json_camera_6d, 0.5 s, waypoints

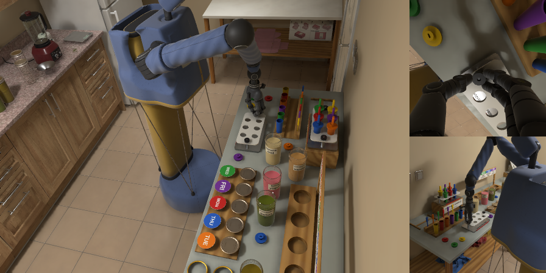R 296 -151 2048, 11 73 68, 59 50 -63, 19, tips 0 -22 176, 15 20 178, -15 20 178. Base. Camera 1397, -11 -73 -68
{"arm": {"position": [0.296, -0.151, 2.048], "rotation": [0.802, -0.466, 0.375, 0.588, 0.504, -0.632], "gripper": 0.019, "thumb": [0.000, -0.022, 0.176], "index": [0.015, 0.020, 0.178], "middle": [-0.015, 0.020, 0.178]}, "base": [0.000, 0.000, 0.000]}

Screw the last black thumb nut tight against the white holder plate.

{"arm": {"position": [0.299, -0.152, 2.047], "rotation": [0.936, 0.156, -0.314, -0.334, 0.671, -0.662], "gripper": 0.004, "thumb": [0.000, -0.011, 0.172], "index": [0.015, 0.013, 0.175], "middle": [-0.015, 0.013, 0.175]}, "base": [0.000, 0.000, 0.000]}
